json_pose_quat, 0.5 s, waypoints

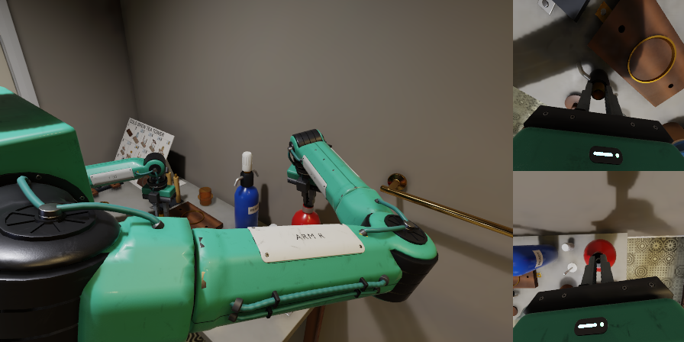R 720 -137 247, 31 4 -95, 13 -99 1, 9. L 504 359 68, 0 0 -100, 50 -86 0, 25. Base. Camera 58 -484 700, 68 58 -44, 66 -75 3
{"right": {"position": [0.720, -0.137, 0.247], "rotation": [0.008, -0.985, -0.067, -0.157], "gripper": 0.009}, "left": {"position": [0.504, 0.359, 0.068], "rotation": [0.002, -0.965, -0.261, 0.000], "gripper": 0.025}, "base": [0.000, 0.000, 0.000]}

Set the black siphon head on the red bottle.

{"right": {"position": [0.720, -0.138, 0.277], "rotation": [0.027, -0.981, -0.086, -0.172], "gripper": 0.028}, "left": {"position": [0.518, 0.320, 0.137], "rotation": [0.001, -0.975, -0.224, 0.000], "gripper": 0.013}}
